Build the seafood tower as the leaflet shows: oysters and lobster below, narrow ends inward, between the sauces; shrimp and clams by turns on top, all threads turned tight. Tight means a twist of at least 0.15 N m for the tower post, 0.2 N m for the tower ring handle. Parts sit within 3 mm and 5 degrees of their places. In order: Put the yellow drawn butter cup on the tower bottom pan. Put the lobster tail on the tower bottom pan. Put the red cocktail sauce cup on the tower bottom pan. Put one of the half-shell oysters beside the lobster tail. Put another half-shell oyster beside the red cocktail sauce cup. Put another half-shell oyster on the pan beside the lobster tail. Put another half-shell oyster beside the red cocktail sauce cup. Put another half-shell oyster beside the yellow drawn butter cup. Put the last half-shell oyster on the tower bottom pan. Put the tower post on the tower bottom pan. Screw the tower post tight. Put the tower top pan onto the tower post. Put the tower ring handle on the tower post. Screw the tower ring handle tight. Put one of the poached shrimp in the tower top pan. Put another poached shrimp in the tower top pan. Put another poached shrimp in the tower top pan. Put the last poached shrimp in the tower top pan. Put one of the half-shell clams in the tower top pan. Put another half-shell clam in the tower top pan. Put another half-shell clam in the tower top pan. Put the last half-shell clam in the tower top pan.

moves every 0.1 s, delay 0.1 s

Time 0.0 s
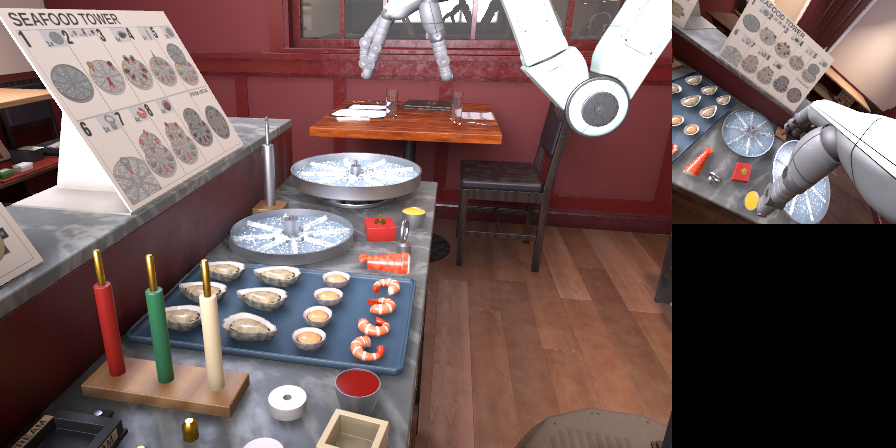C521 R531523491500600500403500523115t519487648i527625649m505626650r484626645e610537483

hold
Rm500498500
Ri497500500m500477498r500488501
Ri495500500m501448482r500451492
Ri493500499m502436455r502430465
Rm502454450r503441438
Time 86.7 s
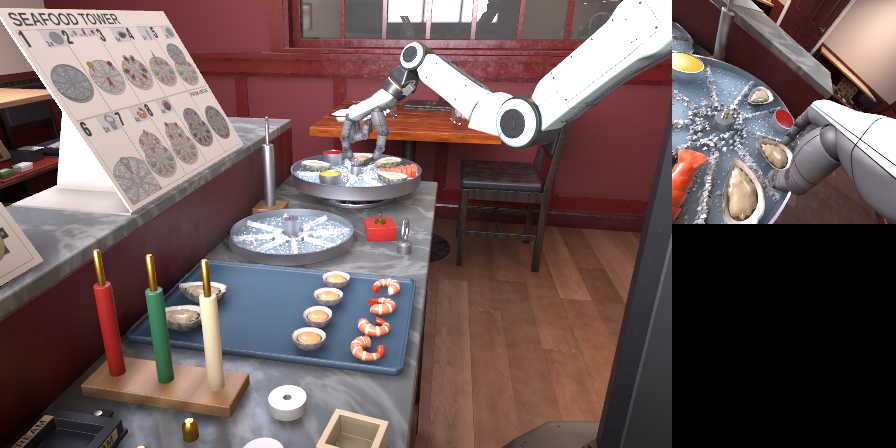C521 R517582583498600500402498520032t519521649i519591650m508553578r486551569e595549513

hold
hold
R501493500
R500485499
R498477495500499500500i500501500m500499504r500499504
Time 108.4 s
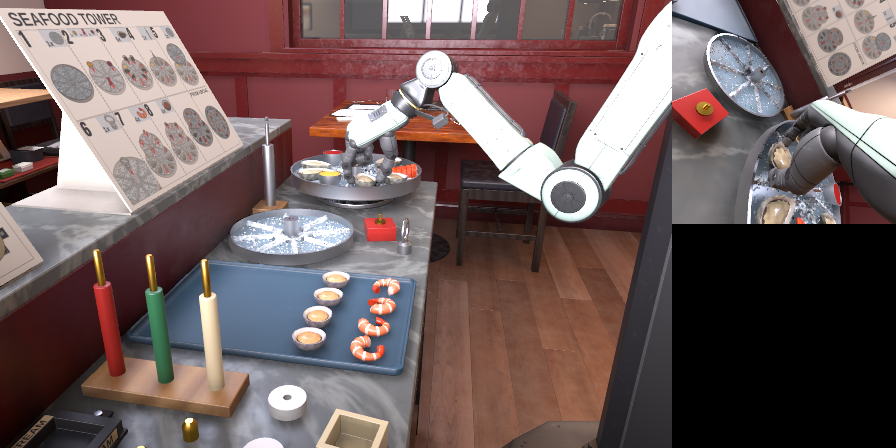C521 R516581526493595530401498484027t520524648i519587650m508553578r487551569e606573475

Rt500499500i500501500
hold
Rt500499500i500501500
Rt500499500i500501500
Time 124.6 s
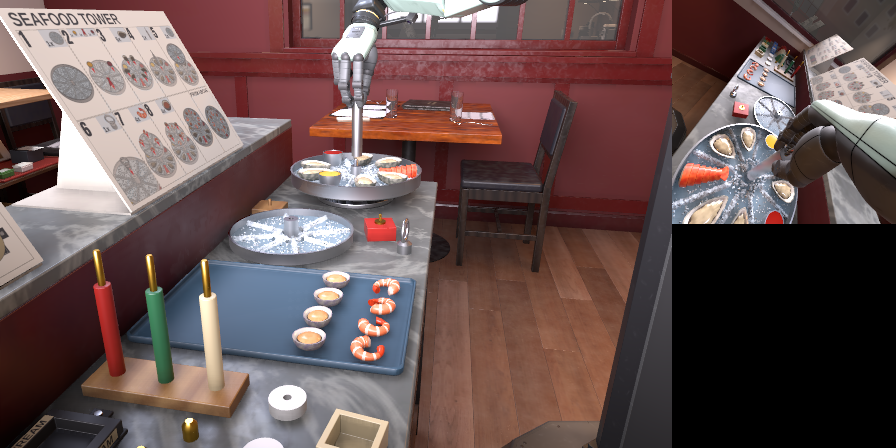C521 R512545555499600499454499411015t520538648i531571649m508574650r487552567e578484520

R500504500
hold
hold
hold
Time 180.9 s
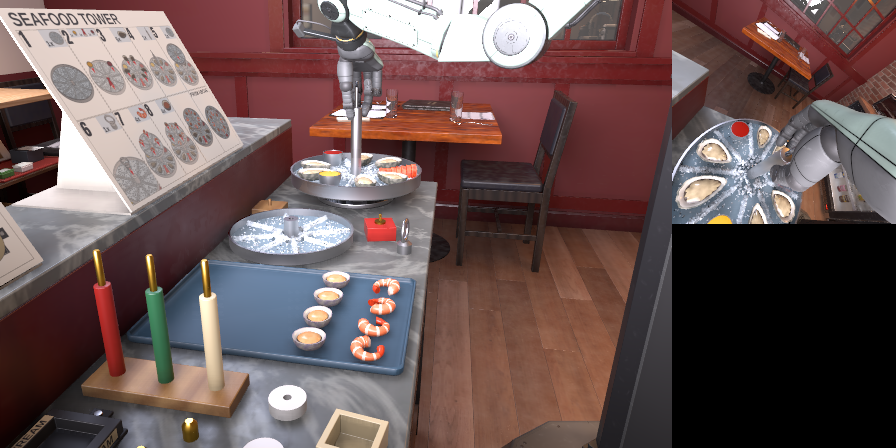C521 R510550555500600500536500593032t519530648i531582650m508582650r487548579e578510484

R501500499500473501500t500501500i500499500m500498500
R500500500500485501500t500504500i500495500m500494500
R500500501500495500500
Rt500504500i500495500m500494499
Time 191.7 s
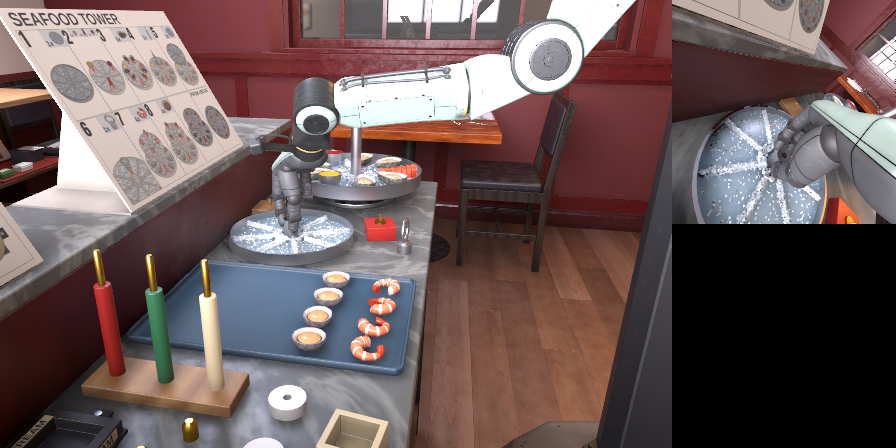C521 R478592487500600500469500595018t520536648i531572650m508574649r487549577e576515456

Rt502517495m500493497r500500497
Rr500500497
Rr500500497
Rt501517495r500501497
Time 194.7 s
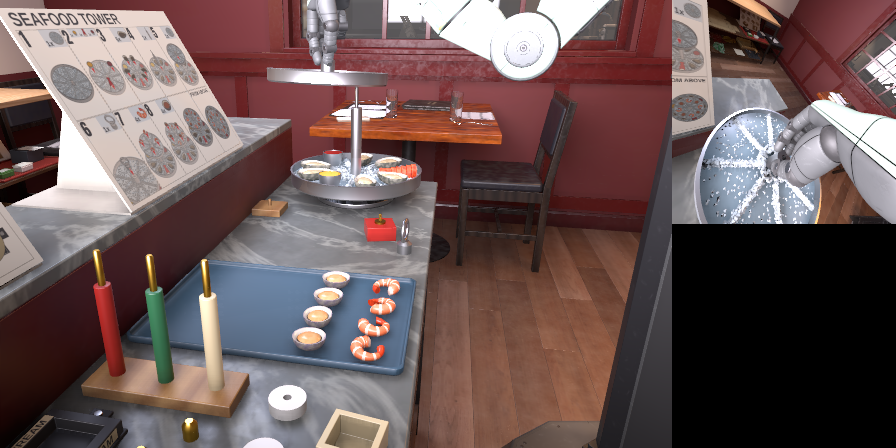C521 R496518525500600499465501594015t521539648i530570649m508576650r487552567e575512475

R526500553
R525504549
R520506538
R513505524
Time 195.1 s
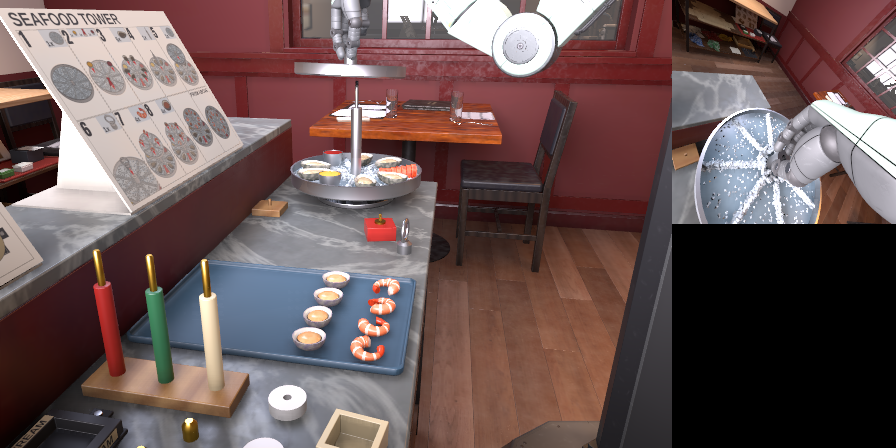C521 R508518548500600498464502593015t521539648i530569649m508576650r487552567e581512486

R507502512
hold
Rt499522492i499492497m499486493
hold
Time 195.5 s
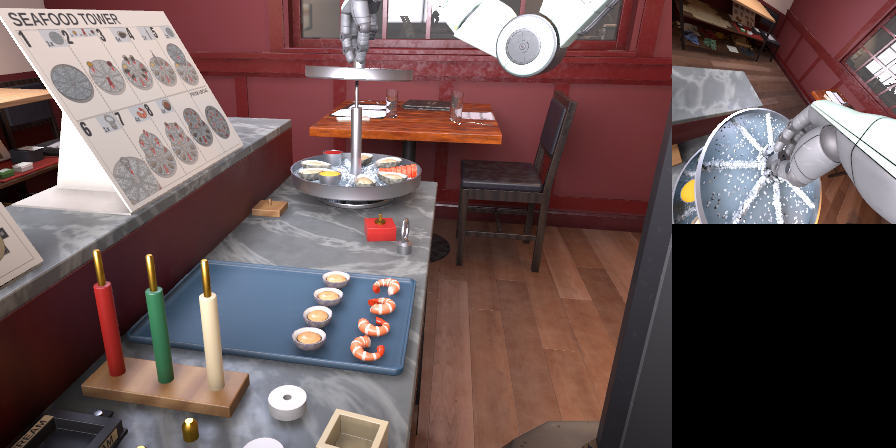C521 R511520555500600499464501593015t521539648i530569649m508576650r487552567e584513489

hold
hold
hold
hold
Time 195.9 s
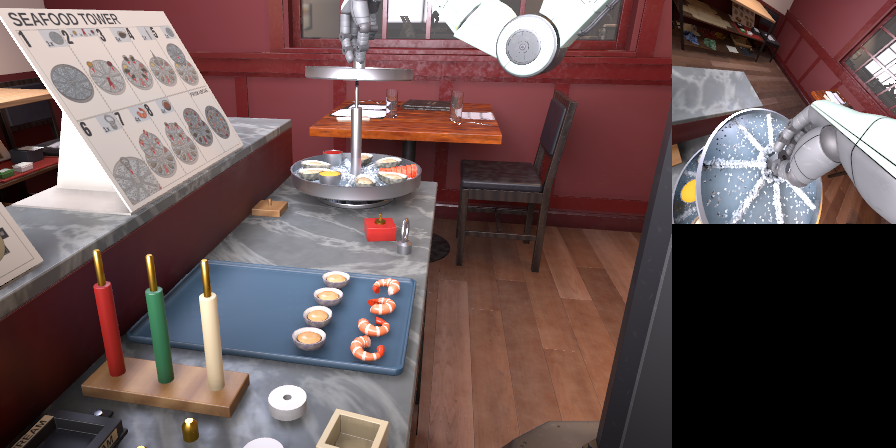C521 R511520555500600499464501593014t520539648i531568649m507576650r487552567e584513489

hold
hold
R500499501500498500500
R500500502501496499500t498521492i498494498m500485493
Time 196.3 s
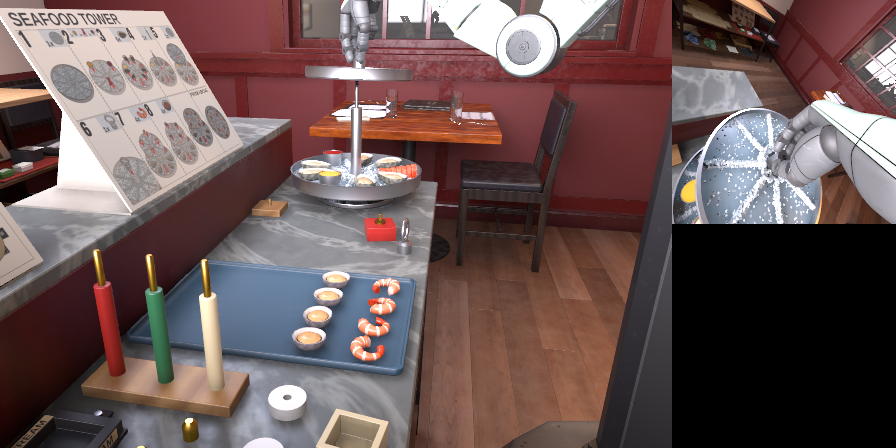C521 R511520555500600499464501593014t520539648i531568649m507576650r487552567e584513489

R500502503501495499500
R499503503501495500500
R500503502500497500500
R501503501
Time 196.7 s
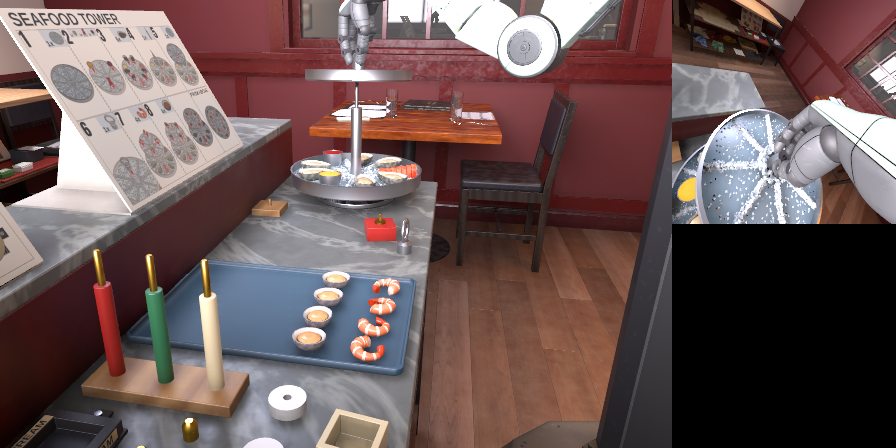C521 R511522556501600500458500591014t519539648i530568649m507576650r487552567e585513489

hold
R500503500
hold
hold
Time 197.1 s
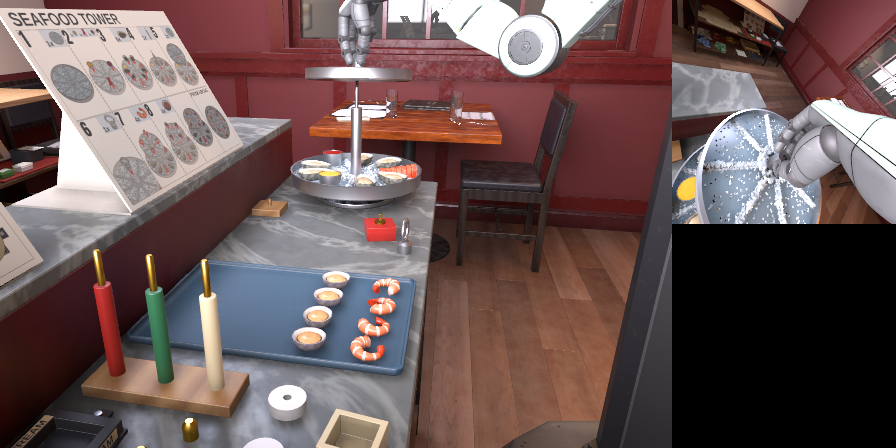C521 R511522557501600500457501590014t519539647i530568649m507577650r487552567e585513490

R500501500
R500498500i499495498m500483492
R500495500
R500492500
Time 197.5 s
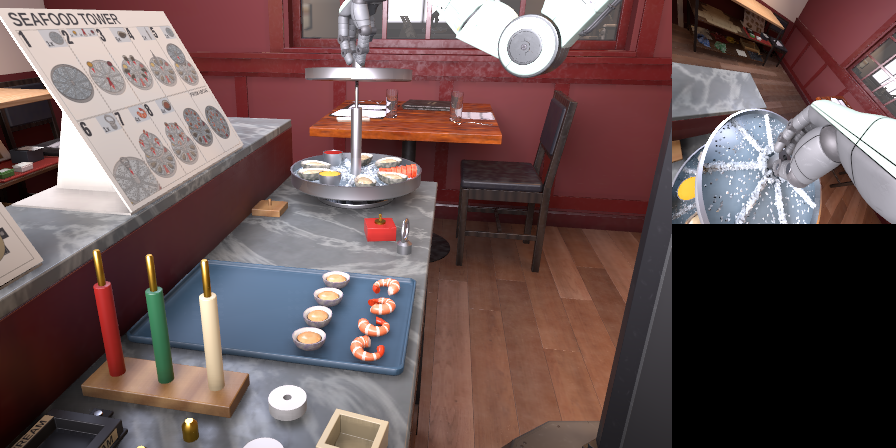C521 R511522557501600500457501590014t519539647i530568649m508577650r487552567e584513490

R500490500
R501490499
R501493499
hold
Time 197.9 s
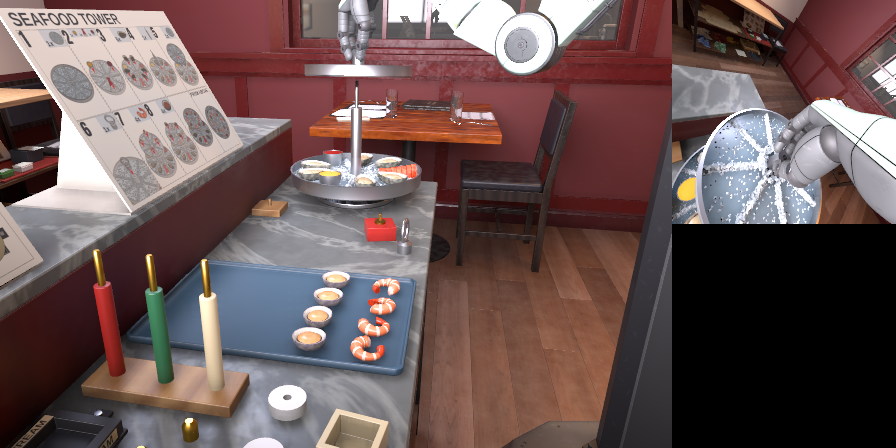C521 R511519557501600500457501590014t519539647i530568649m508577650r487552567e584512491

hold
hold
hold
R500499496503500500500
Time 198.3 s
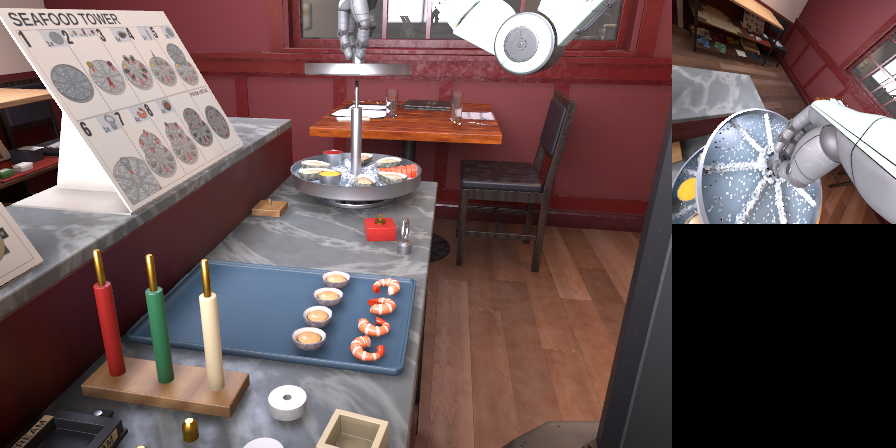C521 R511519557501600500457501590014t519539647i530568649m508577650r487552567e583512491

R499501493506501499500
R498504491506501499500
R497506491505501499500
R499506495504501499500
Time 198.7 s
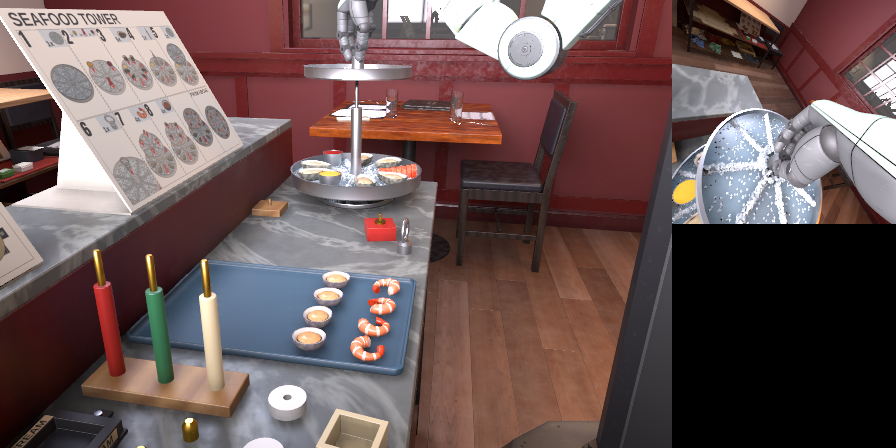C521 R510520555502600506458495591014t519539647i530568649m508577650r487552567e584514487

R500504498
hold
R501499500
hold
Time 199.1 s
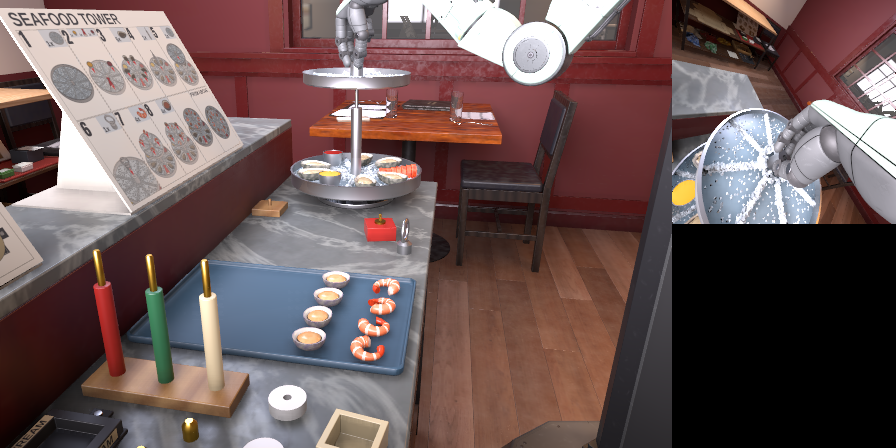C521 R510523553503599510459493591014t519539647i530568649m508577650r487552567e585515484

hold
R501503500
R501510500
R501517500
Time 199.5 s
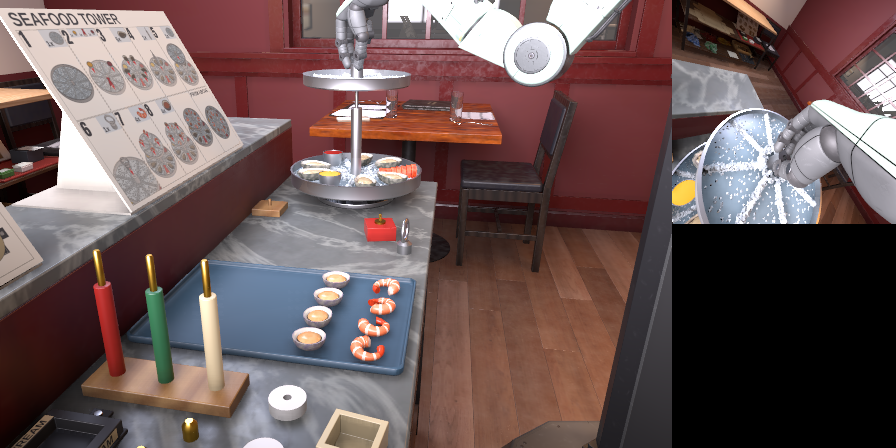C521 R510525554503600509459493591014t519539647i530568649m508577650r487552567e585516484

R500519499
R500518499t501521493i499496499m499482491
R500514499
R501508500
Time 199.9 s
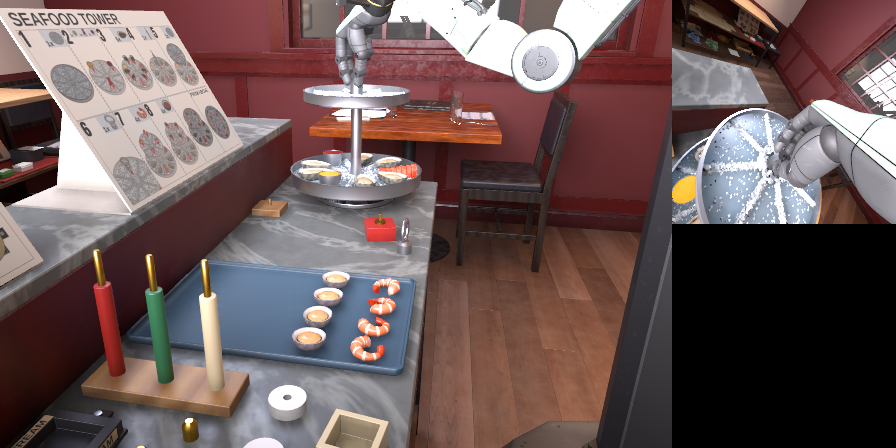C521 R510534554503600509459493591014t519539648i530568649m508577650r487552567e589518482

R501503500
R501501500
hold
hold
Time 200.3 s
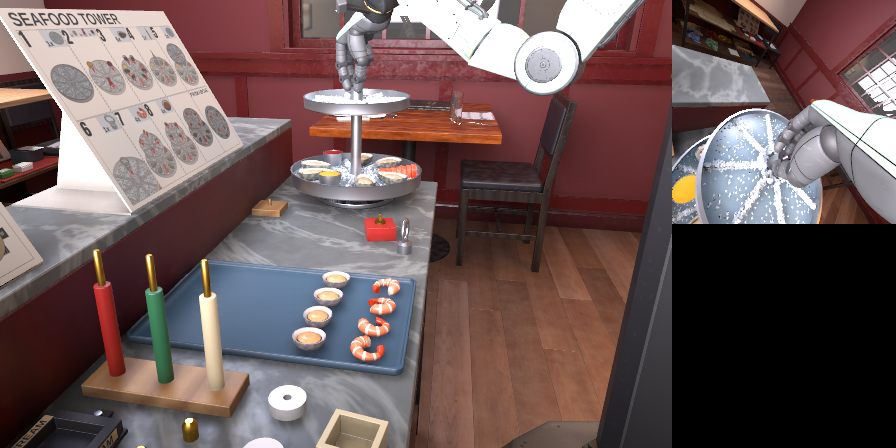C521 R510536554503600509459493591014t520539648i530568649m508576650r487552567e590519482

R500497499
hold
hold
R501499500500498500500
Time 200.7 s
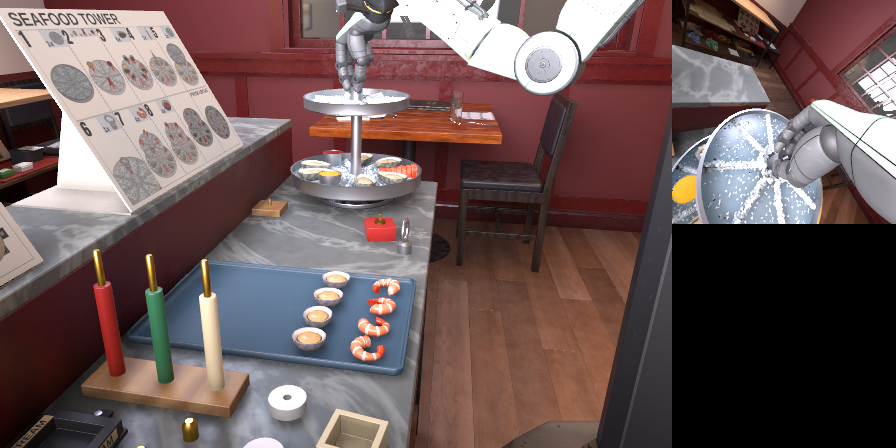C521 R510536554503600509459493591014t520539648i530568649m508576650r487552567e590519482

R501499500500497500500
R501500499500498500500
R500501499500498500500t499516495i499497499m500487494
Rt500505498i500499499m500495498
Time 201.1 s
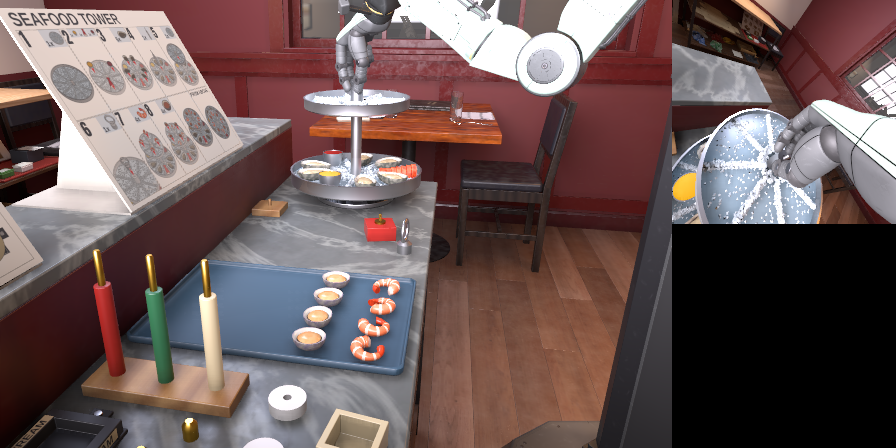C521 R510536554503600509456493589014t520539648i530568649m508576650r487552567e590519482

Rt500499500i500501500m500501500
hold
Ri500501500
Rt500499500i500502500m500501500
Rt500497500i500504500m500503500
Rt500494500i500510500m500506499r500498504
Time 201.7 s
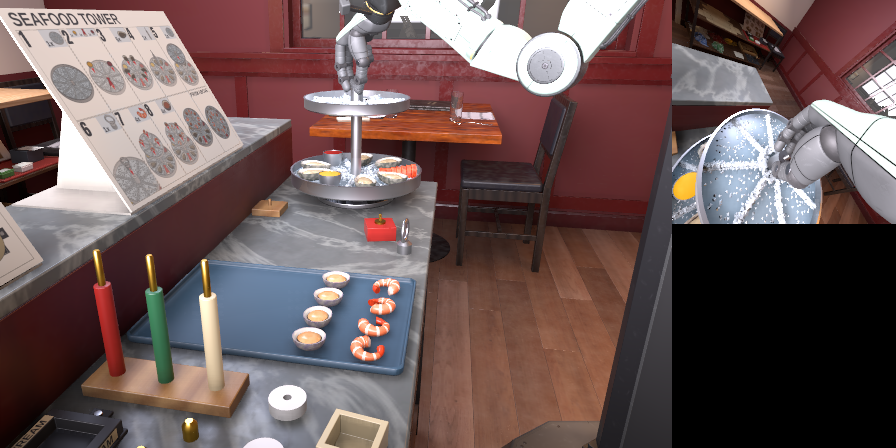C521 R510536554503600509455493589019t519536648i531571649m508579650r487552567e590520482

Ri500510501m500504500r500497507
Rt500497501m500501500r500497508
Rm500498500r500499507
Rr500500505
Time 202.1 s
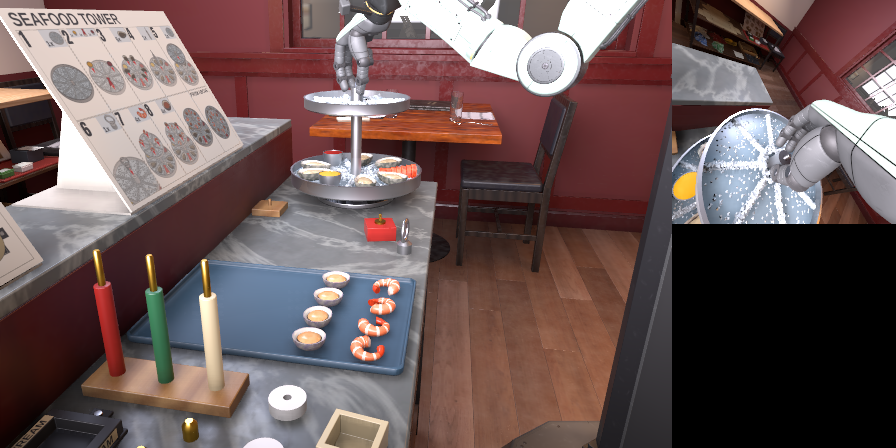C521 R510536553503600509455493589032t519531648i531581650m508583650r487549575e591520482

Rr500500504
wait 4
R500500500
hold
R500500501
hold
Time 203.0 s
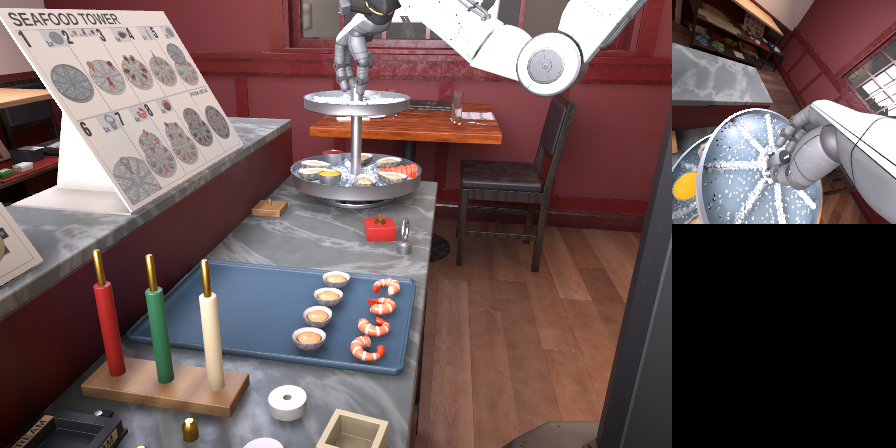C521 R510536554503600509455493589031t519531649i531581650m508581650r487548580e591520482

R500500500
R500499499
R500493499
R500485500
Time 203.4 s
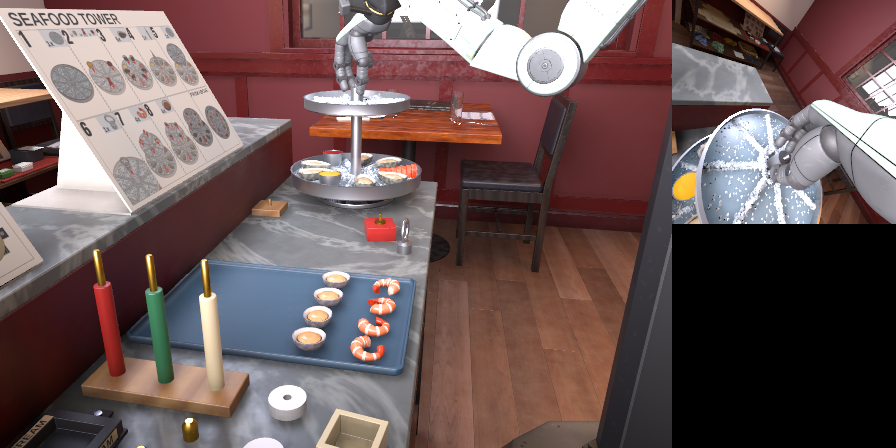C521 R510536554503600509455493589031t519531649i531581650m508581650r487548580e590519482

R500477500
R500473498500499500500t500499500i500502500m500501500
R498478491500496500500t500496500i500505500m500504500
R496488481499493500500i500504500
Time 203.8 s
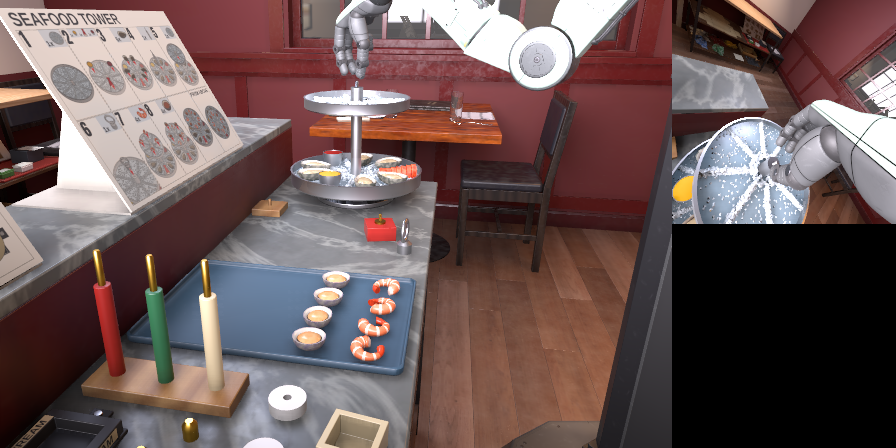C521 R509526553502600510454492588032t519530649i531582650m508582650r487548580e588517484

R494498467499488500500
R493506456499484500500
R494513448498483500500
R498517446497483500500
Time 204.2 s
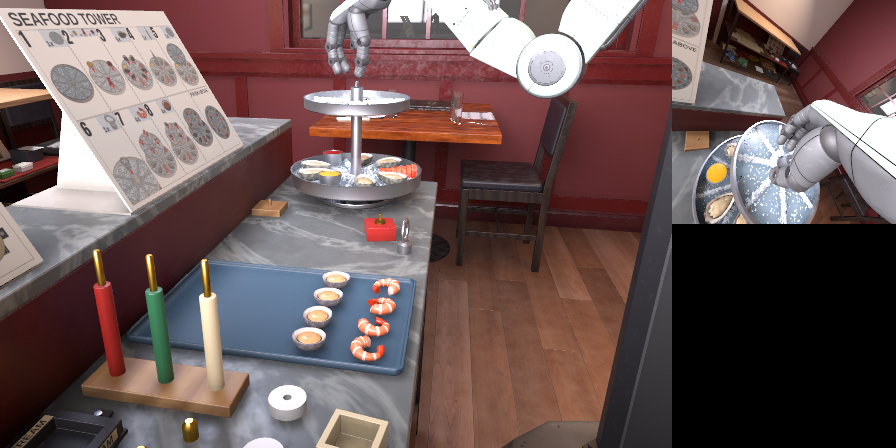C521 R507526537501600509438494578039t519527649i531585650m508585650r487548580e589520479

R502521446497483500500
R506524447498483500500
R510527448498485500500
R515529450497487499500
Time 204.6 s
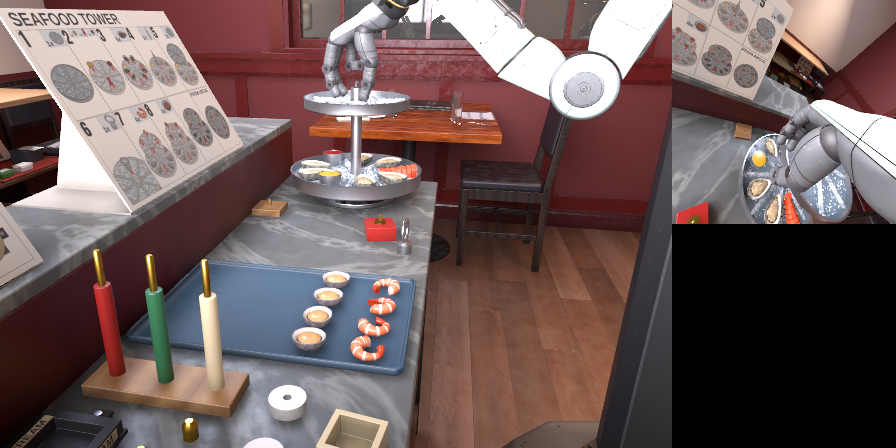C521 R508536513499600506420495560039t519527649i531585650m508585650r487548580e599527469

R519531452497488499500
R521533455497489500500
R524535458498491500500
R526537461498493499500
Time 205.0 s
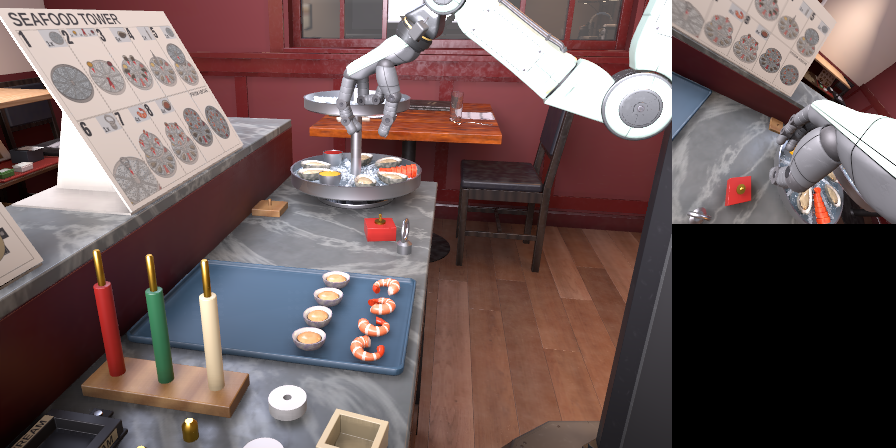C521 R516550492499600503411498545039t519527649i531585650m508585650r487548580e616533459

R527540465498494499500
R526543468498495499500
R522543475498496500500
R516541483
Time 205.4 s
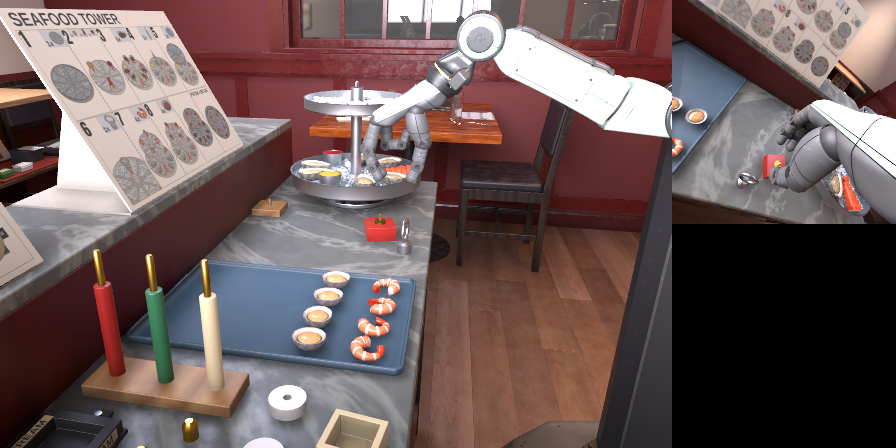C521 R528568477500600501407500537039t519527649i531585650m508585650r487548580e636535453

R510531491499499500500
R504520496
R500510499
R500503500
